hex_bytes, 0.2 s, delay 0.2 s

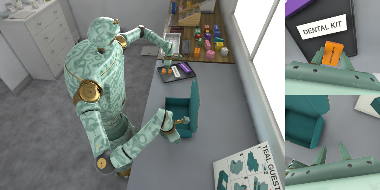R 103 776 451, 30 94 14, 39 1 -92, 39. L 138 878 1108, -1 100 0, -28 0 -96, 49. Base. Camera 927, -5 72 70, 100 7 0

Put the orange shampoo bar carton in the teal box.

800800800800800800A5A8067FF7ED800800800944800800800
